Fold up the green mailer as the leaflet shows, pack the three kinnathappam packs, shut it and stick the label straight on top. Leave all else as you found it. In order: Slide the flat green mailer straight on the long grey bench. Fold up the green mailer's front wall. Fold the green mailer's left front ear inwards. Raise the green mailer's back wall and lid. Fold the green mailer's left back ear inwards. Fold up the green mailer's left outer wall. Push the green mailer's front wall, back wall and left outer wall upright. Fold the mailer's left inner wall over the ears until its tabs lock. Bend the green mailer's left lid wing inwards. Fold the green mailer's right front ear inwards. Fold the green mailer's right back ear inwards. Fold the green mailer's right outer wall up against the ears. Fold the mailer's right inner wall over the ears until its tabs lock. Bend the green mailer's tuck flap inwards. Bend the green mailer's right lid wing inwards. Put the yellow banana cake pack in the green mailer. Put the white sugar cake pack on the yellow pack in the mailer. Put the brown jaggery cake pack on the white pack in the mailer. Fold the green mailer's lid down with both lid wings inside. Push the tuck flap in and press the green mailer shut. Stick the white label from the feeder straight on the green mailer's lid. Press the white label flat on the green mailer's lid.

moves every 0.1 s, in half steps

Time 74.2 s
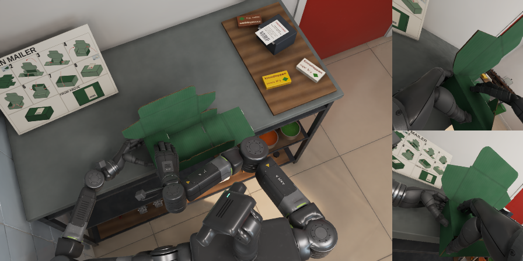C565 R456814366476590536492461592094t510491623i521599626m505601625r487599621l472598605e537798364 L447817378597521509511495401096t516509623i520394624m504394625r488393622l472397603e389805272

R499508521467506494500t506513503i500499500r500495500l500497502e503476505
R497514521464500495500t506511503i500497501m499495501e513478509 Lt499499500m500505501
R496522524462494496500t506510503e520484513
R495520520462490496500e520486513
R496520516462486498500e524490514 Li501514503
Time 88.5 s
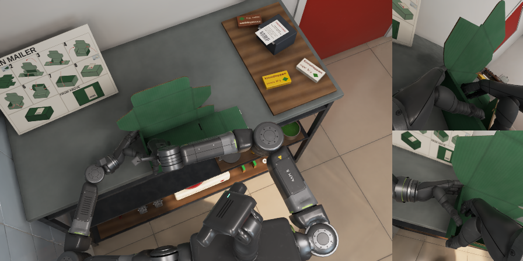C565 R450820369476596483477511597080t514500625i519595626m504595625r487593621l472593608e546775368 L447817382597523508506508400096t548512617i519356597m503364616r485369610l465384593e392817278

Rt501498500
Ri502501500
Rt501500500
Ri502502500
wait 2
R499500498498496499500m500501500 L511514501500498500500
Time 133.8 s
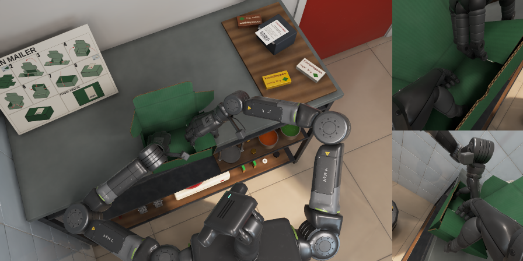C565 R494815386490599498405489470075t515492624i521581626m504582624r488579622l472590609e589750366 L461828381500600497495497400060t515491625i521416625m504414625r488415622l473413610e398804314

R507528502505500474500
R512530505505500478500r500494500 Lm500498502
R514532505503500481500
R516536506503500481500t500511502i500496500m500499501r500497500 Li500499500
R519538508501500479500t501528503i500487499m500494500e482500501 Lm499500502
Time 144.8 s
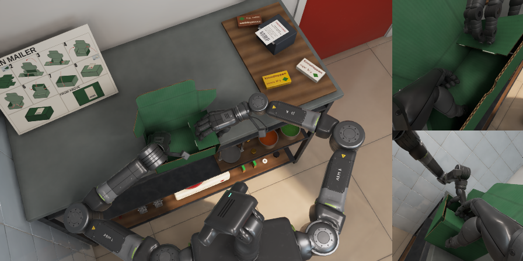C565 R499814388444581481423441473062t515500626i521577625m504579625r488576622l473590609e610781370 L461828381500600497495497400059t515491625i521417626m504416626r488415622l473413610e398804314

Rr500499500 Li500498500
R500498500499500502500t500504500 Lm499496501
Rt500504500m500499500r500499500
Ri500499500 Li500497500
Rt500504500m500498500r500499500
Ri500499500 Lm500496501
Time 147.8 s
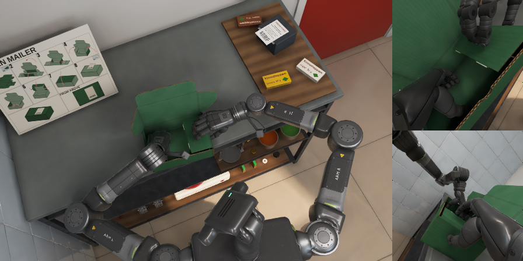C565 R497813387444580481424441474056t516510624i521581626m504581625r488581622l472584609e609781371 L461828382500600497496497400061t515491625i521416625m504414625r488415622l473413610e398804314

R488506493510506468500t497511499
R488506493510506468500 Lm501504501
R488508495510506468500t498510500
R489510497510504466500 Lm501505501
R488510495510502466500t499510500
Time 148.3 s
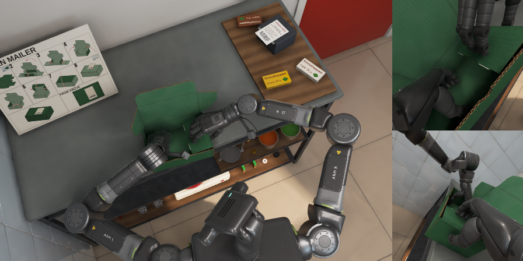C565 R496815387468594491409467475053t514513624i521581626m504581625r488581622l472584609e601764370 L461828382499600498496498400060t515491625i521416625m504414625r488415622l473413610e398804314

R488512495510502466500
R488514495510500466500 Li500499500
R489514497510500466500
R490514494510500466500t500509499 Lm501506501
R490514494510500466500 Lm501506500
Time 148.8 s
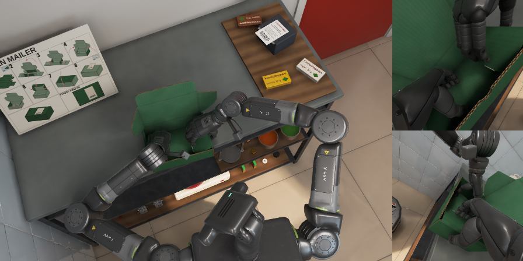C565 R495818387496600499404496474053t513513624i521581626m504581625r488581622l472584609e587750367 L461828382499600498496498400060t515491625i521416625m504415625r488415622l473413610e399804314

R493510496506500478500t501508499i501500499
hold
Rt502509500
Rt502510500 L502516493i501499500m500504501
Ri499500501
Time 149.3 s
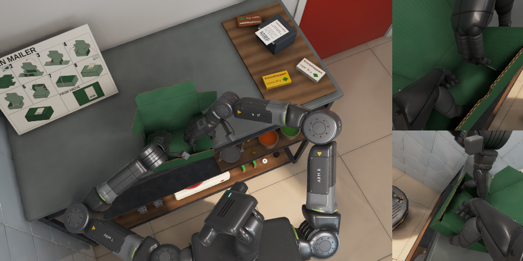C565 R495819387506600502404506474054t514512624i522581625m504582625r488581622l472584609e582747365 L461828382500600498495498400059t515491625i521416625m505417625r488415622l473413610e398804314

R499502498t501503500i499495501r500495500l500495500 Lm499503501
R504502499501500498500t501501500
R506502498i500500499l500495500
R508502500t502517498i500496499m500496499r500498500 Lm499502501
R509500502499500498500t503533493i500488498m500492499
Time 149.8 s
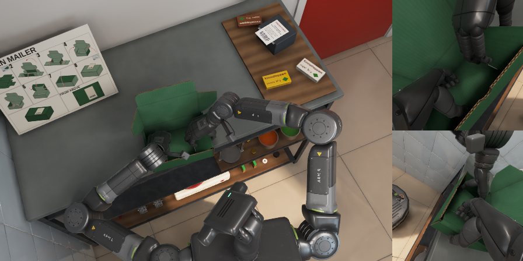C565 R496820387507600502404508474047t515516624i521578625m504579625r488576622l472579609e582747365 L461828382500600498495498400059t515491625i521415625m504417625r488415622l473413610e399804314

R509500502501500496500t504543487i500479496m500489498
R504498501t503536487
R499498498501500498500t502534486i499482495m500488498r500496500l500496500 Lm501500501
R498496501t500526489i499485496m500489498r500490500l500490500 Lm501498501
R499494502501500498500i499486496m500490499r500489500l500489500 Lm501496501
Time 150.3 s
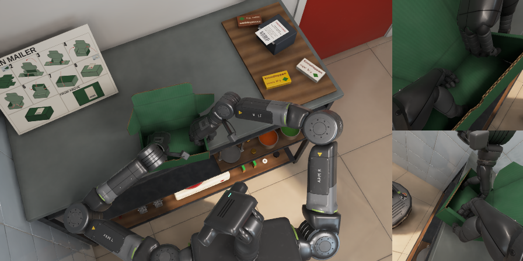C565 R498821387510599503404511474006t517541619i520560622m504564622r488572622l472574609e582746365 L461828381500600497496497400058t515491625i521414625m504420625r488415622l473413610e398804314

R501494502t500521490i500483494m500493499r500490500l500490500 Li501501501m501495501
R502496501501500498500t500523489i500481493m500493499r500493500l500493500
R505498503501500498500i500481493r500495500l501495500 Li501502501m500495502
R509498502t500525488i499480492m501493498r500496500l501496500 Lm500494502
R509500504501500498500i499479492m501491497r500497500l500497500e505508505 Li501503500m500494501
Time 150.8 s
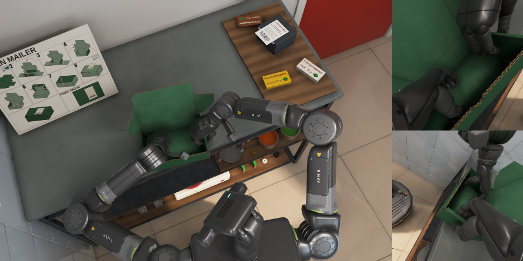C565 R498820387512599504404512474004t516542621i519560624m504561623r488561622l473561609e581745364 L461828381500600498495498400060t515491625i521414626m504418625r488415622l473413610e398804314

R511500503499500498500t500526487i500477491m501490496r500493497l500497500e510510506 Lm500494501
R512500505500500500500e514512507 Li500504500m500493501
R512500505499500502500 Lm499493501
R512500505 Li500506501
R514498505501502502500
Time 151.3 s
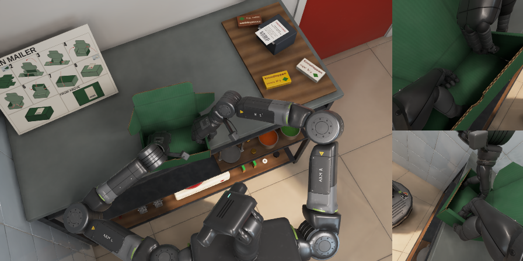C565 R499820388511599503404511473004t514541621i516560624m504560623r487560622l473559609e584748366 L461828381500600498495498400061t515491625i522413626m504415625r488415622l473413610e399804314

R514498505500502506500 Lm499494502
R514498505496500516500t501525487i503477489m500489495 Li499507500
R514496505494500522500
R515496502494502524500i501477489l500498499 Li498508499m499497501
R515494502494502524500i497479490r501494498
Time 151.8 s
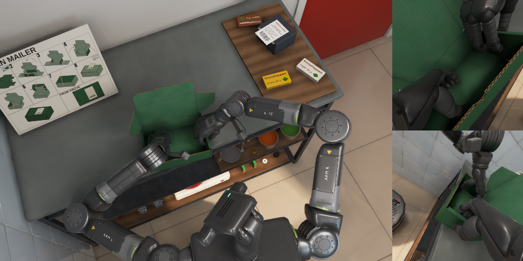C565 R500820388495600499404495473003t515541621i525559625m504560624r487560622l473560609e592753367 L461828382500600498494498400060t515491625i521418625m505414625r488415622l473413610e399804314

R515494500494500524500i495480491m501489494l500497499
R511494501493500527500 Li499502500m498498502
R509492502493500527500 Li499500500m498499502
R509492504493502527500t502524488i499479490m501488494l502496499 Li499498500m498500502
R509490504493502529500 Li500497500
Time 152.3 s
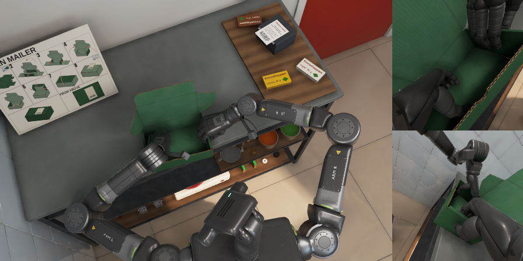C565 R501820388477597493407476473003t513541621i518559624m504560624r487560622l471562610e602764369 L461828381500600498494498400059t515491625i520421625m504413625r488415622l473413610e399804314

R509490504496502524500 Lm499501502
R507490504498504515500 Li500496501
Lm499502502
Li501496501
Li501496500
Rt504524489i503479490m500488493r501493497 Li501495500m499503502
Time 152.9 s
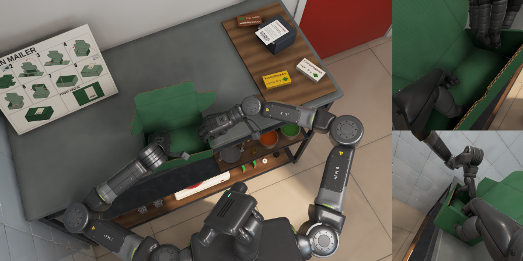C565 R501820388468594490409467474003t512541621i516559624m504559624r487560622l471563610e606769369 L461828381500600498494498400060t515491625i521418626m504413625r488415622l473413610e399804314

Lm499504502
Ri500480491 L498516494
R504492501502502499500i492486494r501495498 L500502494492502500500
R504494501503502495500t502526487 L503488495492506500500i500501500m499504502
R502494501504502491500i495484493 L505484495494516500500i500502500m499505501
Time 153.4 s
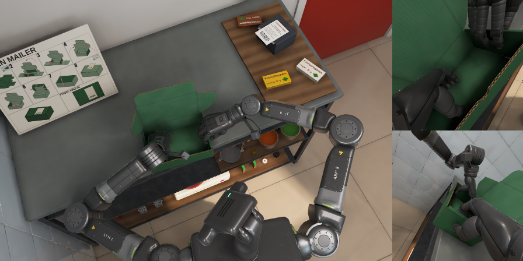C565 R501820388470595491409469474004t513540622i522558624m503558623r488559621l472562610e605768369 L461827381500600496492496400061t515491625i521414626m503415627r488415622l473413610e399803315

R500496500504502491500i498482492 L504484493498526499500
R499498496506500490500 L503488489500532500500m501499499
R499500496505502488500 L503494487500536500500m501498498
R497500497503502489500 L503498487501536498500
R497500497503500489500 L501498487501538498500
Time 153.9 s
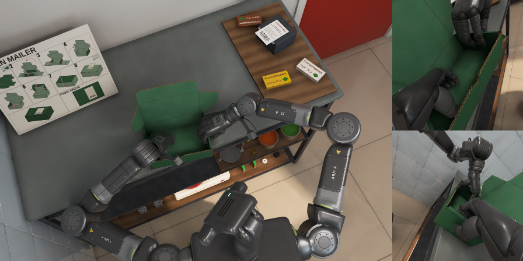C565 R501820388480598494406479474003t514539622i524558624m503558622r488558621l473559609e601762369 L462826379499600495466495406059t515490625i521415626m504417626r488415622l473413610e397803311

R499500498503500489500 L501498487501536498500m500499500
R499502496503500489500t503526487i496483492m502489493 L503500489502538499500
R499502496503500489500 L503500489502538499500
R499502498503500489500 L503498489501536498500
R498504499503500489500 L501498487501536498500t500501500
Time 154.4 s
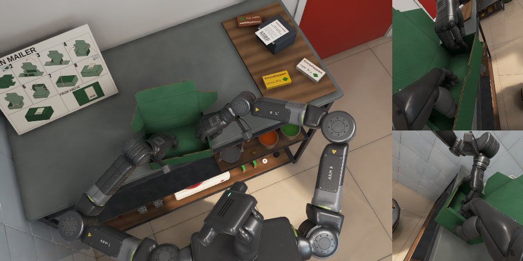C565 R500820388489599497404489473003t513539622i520557624m504557622r488557621l473558609e596757368 L462826377499600497438497422060t515490625i521415626m504416626r488415622l473413610e395803308

R497504497503500489500 L503500487501538498500
R497504497505500488500 L503500489502538499500
R497506497505500488500 L501498489502536499500
R497506497503502487500t504528487r500498499 L501498487502536499500
R498506499503500489500 L501500489501536498500
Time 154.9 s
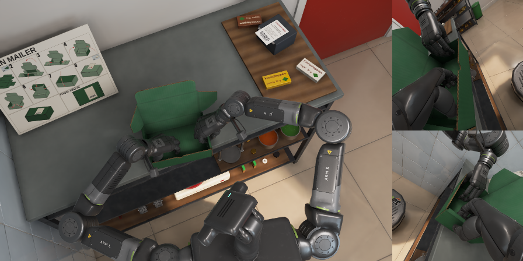C565 R500820388499600500404500474003t513538623i519556623m504556621r488556620l473557608e591752367 L462826374500600499416499445060t515491625i521415626m504416626r488415622l473413610e395804307

R499506498502500491500 L502500491501524498500
R499506498
L502496499500502500500
hold
L502498499
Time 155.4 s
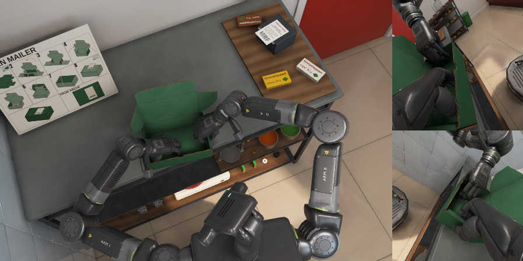C565 R500820388503600501404504474003t513538623i519556623m504556621r488556620l473557608e589750366 L462826373501600499411500455060t515491625i521415626m504416626r488415622l473413610e396805308

Lt502488500i500491500m500512500r500513500l497504501
Rt505529486i501486494r500499500l499500500 Lt503476501i500483498m499508503r497510502l498516502
Lt504468496i501483497m500516495r498517497l498516502
Lt505462487i502483496m501516495r500516496l500516501
Lt506462481i503483494m501516494r502516495l502515499
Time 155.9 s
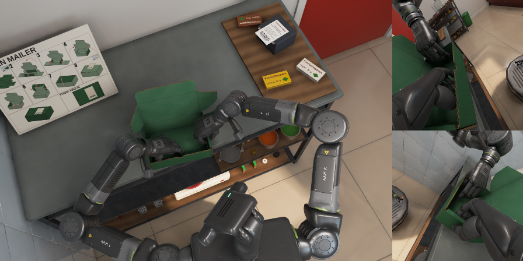C565 R500820388503600501403503474003t514538623i522556623m504556621r488556620l472557608e589750366 L462826373501600499411500455028t519458621i522396623m504433623r486434620l470430612e396805308

Lt506467476i502484493m501515492r502515494l504515498
Lt506474475i502484492m501514492r502514493l505514497
Lt504482480i501485491m501513491r502514492l505513496
Ri498487495l500501500 Li501486490m500512490r502513491l505513495
Li501489491m499511489r501512490l505512494
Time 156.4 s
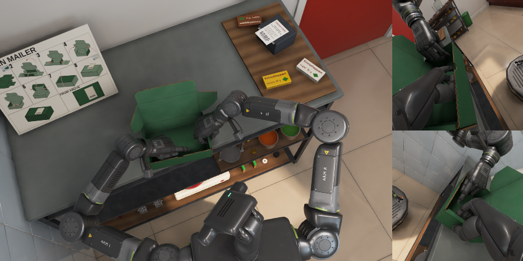C565 R500820388503600501403503474003t514538623i522556623m504556621r488556620l472557608e589750366 L462826373501600499411500455000t527418589i525370610m505455610r489457609l477453607e396805308

Li501490491m499510489r501511489l505512493
Li501490490m501509488r501510489l504511493
Rt505531485i499484494m501488494l501499500 Lt499501500i501493492m501508488r501509488l507507494
L504500499t498502500m501507487r501508488l506500497
L507514511502506499500t501501500m500505489r501507488l505500497
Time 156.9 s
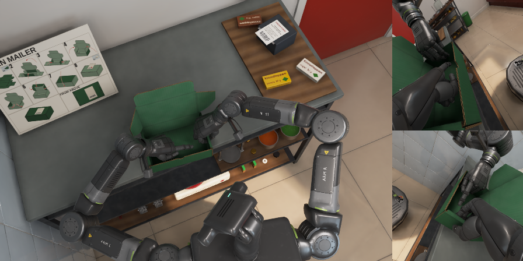C565 R500820388503600501404503474003t513538623i520555624m505556621r488557621l473557608e589750366 L462826373501600499411500455000t527417587i526357598m505469593r491472593l480468598e396805308

L512530522501510498500t501500500m500502491r501504490l504500497
L515536525501512496500t501499500m500500493r501501492l504501496
L518532522503510495500m500499495r500500494l504501496e510514516
L523522515m500498495r500499495l504501496
L525512510m500498495r500499495l504501496
